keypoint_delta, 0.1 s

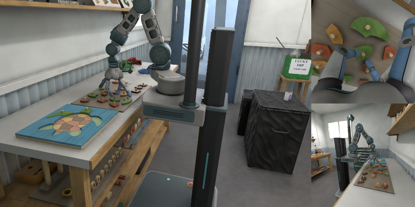R -231 453 1311, 0 100 0, -59 0 -80, 26, tips 0 -23 158, 124 0 138, 0 22 157, -124 0 138. Base. Camera 1309, 1 36 93, 100 -3 0

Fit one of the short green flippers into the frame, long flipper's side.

R500514499495500493507500509t500505500i500500500m500495500r500500500
